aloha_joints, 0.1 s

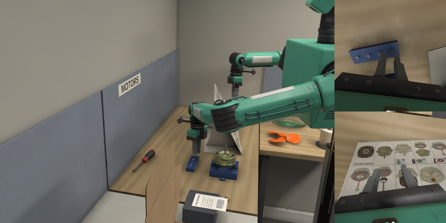R joints 106 118 -109 136 -99 92 -161, 267 -511 1072, 0 1 -100, 0 100 1, 50. L joints 72 -8 -102 72 -105 77 -135, 506 -176 894, 0 1 -100, -62 -79 -1, 18. Torso joints 767. Base. Camera 660 1187 1563, -1 -95 -32, -100 1 0
[1.248, -0.135, -1.777, 1.253, -1.838, 1.337, -2.353, 0.16, 1.851, 2.059, -1.911, 2.375, -1.723, 1.598, -2.808, 0.45, 0.767, 0.000, 0.000, 0.000]

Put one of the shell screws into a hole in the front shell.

[1.245, -0.138, -1.779, 1.246, -1.841, 1.333, -2.354, 0.16, 1.851, 2.058, -1.911, 2.375, -1.723, 1.598, -2.808, 0.45, 0.767, 0.000, 0.000, 0.000]
